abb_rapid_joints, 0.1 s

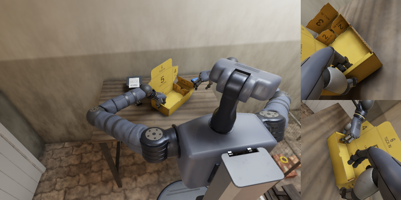R joints 63 51 -48 106 99 -71 -42, 511 -148 166, 20 13 -97, 6 99 15, 56, tips 15 11 124, 24 82 125, 6 83 125, -10 41 66, -22 39 59. L joints 78 50 -88 109 79 -49 3, 511 112 45, 0 0 -100, -54 84 0, 3, tips 14 -35 124, 21 -54 125, 2 -53 124, -10 -40 61, -21 -39 56. Torso joints 662. Base. Camera -278 274 873, 72 -9 -69, -16 -99 -4
T_ROB_R: MoveAbsJ [62.6,51.3,-48.1,106.5,99.5,-71.3,-42.0], vmax, fine, tool0;
T_ROB_R: g_MoveTo 56.3;
T_ROB_R: Set_thumb [14.9,11.1,124.0];
T_ROB_R: Set_index [23.9,82.2,125.1];
T_ROB_R: Set_middle [6.3,82.6,125.3];
T_ROB_R: Set_ring [-10.0,40.7,65.7];
T_ROB_R: Set_little [-21.6,39.2,59.3];
T_ROB_L: MoveAbsJ [78.4,49.6,-88.3,108.8,79.1,-48.9,2.6], vmax, fine, tool0;
T_ROB_L: g_MoveTo 3.4;
T_ROB_L: Set_thumb [14.1,-34.8,123.7];
T_ROB_L: Set_index [20.6,-53.9,125.0];
T_ROB_L: Set_middle [1.8,-52.6,124.0];
T_ROB_L: Set_ring [-9.6,-40.4,61.2];
T_ROB_L: Set_little [-20.7,-39.3,55.8];
Set_torso [662.2];
Set_base [0.0,0.0,0.0];

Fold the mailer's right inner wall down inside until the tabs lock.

T_ROB_R: MoveAbsJ [62.6,51.3,-48.1,106.4,99.5,-71.3,-42.1], vmax, fine, tool0;
T_ROB_R: g_MoveTo 56.6;
T_ROB_R: Set_thumb [14.5,10.7,124.0];
T_ROB_R: Set_index [23.8,82.4,125.1];
T_ROB_R: Set_middle [6.7,82.2,125.0];
T_ROB_R: Set_ring [-10.0,40.8,65.8];
T_ROB_R: Set_little [-21.6,39.3,59.7];
T_ROB_L: MoveAbsJ [77.8,48.8,-87.4,105.3,87.9,-49.6,-12.2], vmax, fine, tool0;
T_ROB_L: g_MoveTo 0.0;
T_ROB_L: Set_thumb [18.2,-63.7,110.7];
T_ROB_L: Set_index [20.3,-38.5,117.9];
T_ROB_L: Set_middle [4.8,-40.2,117.3];
T_ROB_L: Set_ring [-9.7,-40.3,59.0];
T_ROB_L: Set_little [-20.7,-39.3,53.8];
Set_base [0.1,0.0,0.0];
